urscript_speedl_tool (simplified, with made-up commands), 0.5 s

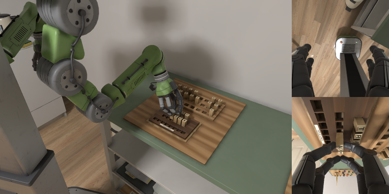R 118 582 704, 37 88 -30, 63 0 78, 12, tips 19 -15 147, 18 13 146, -18 6 146, -18 -6 146. L -461 472 903, 0 100 0, 97 0 -24, 126, tips 18 74 147, 18 -74 147, -18 -74 147, -18 74 147. Base. Camera 665, -1 58 81, 100 2 0

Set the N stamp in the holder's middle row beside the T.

right: speedl(in_tool([0.012, 0.001, 0.019, 0.00, 0.00, 0.00]), a=5)
right: rq_move(255)
right: set_thumb([0.000, 0.000, 0.000])
right: set_index([0.000, 0.000, 0.000])
right: set_middle([0.000, 0.000, 0.000])
right: set_ring([0.000, 0.000, 0.000])
left: speedl(in_tool([0.000, 0.000, 0.000, 0.00, 0.00, 0.00]), a=5)
left: rq_move(0)
left: set_thumb([0.000, 0.000, 0.000])
left: set_index([0.000, 0.000, 0.000])
left: set_middle([0.000, 0.000, 0.000])
left: set_ring([0.000, 0.000, 0.000])
set_base([0.000, 0.000, 0.000])
